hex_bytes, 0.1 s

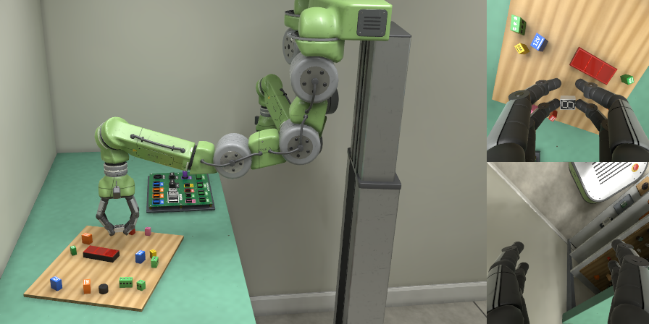R 100 762 2021, 0 100 0, -54 0 -84, 126, tips 18 -74 147, 18 74 147, -18 74 147, -18 -74 147. L -317 736 1377, 1 99 -11, -98 -1 -18, 20, tips 18 18 147, 18 -18 147, -18 -19 147, -18 20 147. Base. Camera 805, 1 37 93, 100 -2 0

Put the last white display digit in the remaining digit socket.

8008008008008008000008008008008008008008008008008008008006E673A7E080280480BD68800800800800800800800800800800800800800800800
